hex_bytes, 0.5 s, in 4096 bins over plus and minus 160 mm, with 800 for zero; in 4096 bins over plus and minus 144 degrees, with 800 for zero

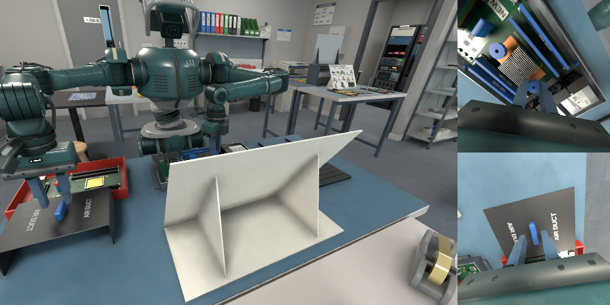R -356 314 373, 0 100 0, -90 0 -43, 30. L -33 357 728, 0 100 0, 49 0 87, 22. Base. Camera 419, 2 44 90, 100 -5 0

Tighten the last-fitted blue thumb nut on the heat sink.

800800800800800800B988087F9802800801B53D71800800800
